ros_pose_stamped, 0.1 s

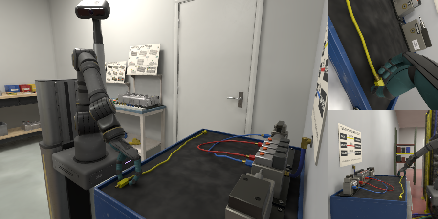R 418 -105 16, 2 -25 -97, 96 27 -5, 28, tips 13 19 104, 18 60 105, 3 60 105. Base. Camera 805 -433 324, -59 78 -20, 80 61 0
pose: {position: {x: 0.4184, y: -0.1047, z: 0.0162}, orientation: {x: 0.596, y: 0.793, z: -0.094, w: 0.085}}
gripper: {position: 0.0285}
thumb: {thumb_x: 0.0128, thumb_y: 0.0190, thumb_z: 0.1044}
index: {index_x: 0.0180, index_y: 0.0600, index_z: 0.1049}
middle: {middle_x: 0.0034, middle_y: 0.0602, middle_z: 0.1054}
base: {forward: 0.0000, left: 0.0000, turn_left: 0.000}

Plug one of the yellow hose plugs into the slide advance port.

pose: {position: {x: 0.4184, y: -0.1049, z: 0.0151}, orientation: {x: 0.596, y: 0.793, z: -0.094, w: 0.085}}
gripper: {position: 0.0260}
thumb: {thumb_x: 0.0128, thumb_y: 0.0214, thumb_z: 0.1044}
index: {index_x: 0.0180, index_y: 0.0579, index_z: 0.1049}
middle: {middle_x: 0.0034, middle_y: 0.0576, middle_z: 0.1054}
base: {forward: -0.0002, left: -0.0002, turn_left: 0.000}
